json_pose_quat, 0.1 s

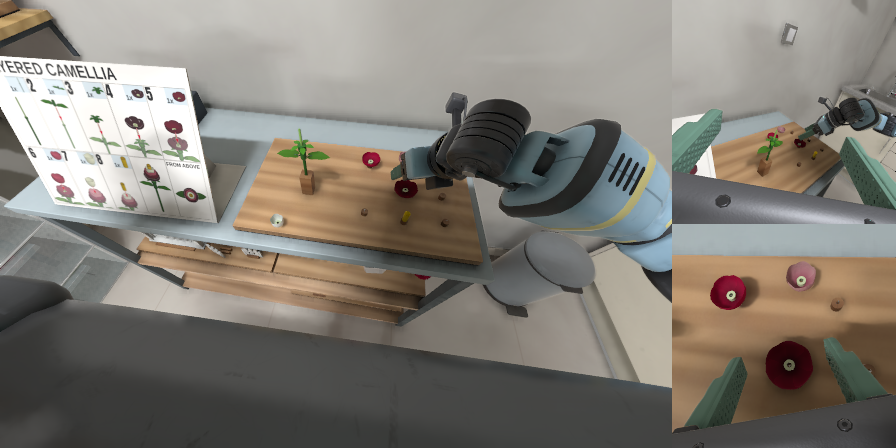R 581 -111 98, 55 16 -82, 27 -96 0, 73. L 395 367 367, 64 -77 -7, -76 -64 7, 110. Base. Camera 209 9 448, 53 7 -85, 13 -99 0
{"right": {"position": [0.581, -0.111, 0.098], "rotation": [0.042, -0.945, -0.130, -0.299], "gripper": 0.073}, "left": {"position": [0.395, 0.367, 0.367], "rotation": [0.310, 0.673, -0.287, 0.608], "gripper": 0.110}, "base": [0.000, 0.000, 0.000]}

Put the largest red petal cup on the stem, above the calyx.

{"right": {"position": [0.581, -0.110, 0.084], "gripper": 0.069}}
